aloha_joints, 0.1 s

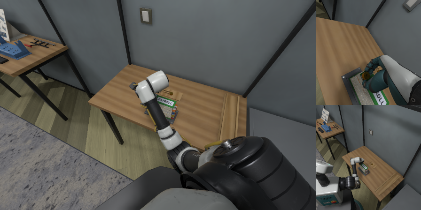R joints 19 7 113 -10 -97 22, 491 -315 138, -1 -1 -100, 90 -45 -1, 26, tips 14 26 124, 24 68 125, 6 67 124, -10 41 59, -21 40 53. Torso joints 360. Base. Head -34 49. Camera 75 -58 660, 52 -37 -77, -56 -83 1
[0.336, 0.120, 1.969, -0.170, -1.691, 0.383, 0.28, 0.014, 0.026, 0.124, 0.024, 0.068, 0.125, 0.006, 0.067, 0.124, -0.010, 0.041, 0.059, -0.021, 0.040, 0.053, 0.360, 0.000, 0.000, 0.000, -0.598, 0.849]

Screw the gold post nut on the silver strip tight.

[0.288, 0.350, 2.033, 0.315, -1.621, 0.143, 0.29, 0.014, 0.025, 0.124, 0.023, 0.068, 0.125, 0.006, 0.067, 0.124, -0.010, 0.040, 0.064, -0.020, 0.038, 0.057, 0.360, 0.000, 0.000, 0.000, -0.597, 0.849]
